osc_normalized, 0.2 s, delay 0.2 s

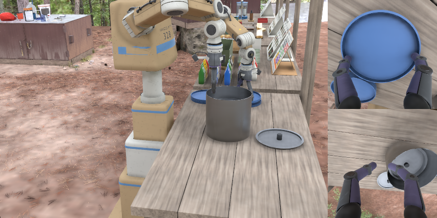R 345 -316 251, 0 0 -100, -8 100 0, 27, tips 0 -22 146, 0 21 146. L 457 226 38, -1 3 -100, 50 -87 -3, 126, tips 0 76 143, 0 -82 142. Base. Camera 486 -1757 722, -22 91 -36, 97 22 -3

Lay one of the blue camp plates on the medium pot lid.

[0.000, 0.000, 0.000, 0.000, 0.000, 0.000, 0.57, 0.000, 0.000, 0.000, 0.000, 0.000, 0.000, -0.002, 0.002, 0.101, 0.000, 0.000, 0.000, -1.00, 0.000, 0.000, 0.000, 0.000, 0.000, 0.000, 0.000, 0.000, 0.000]
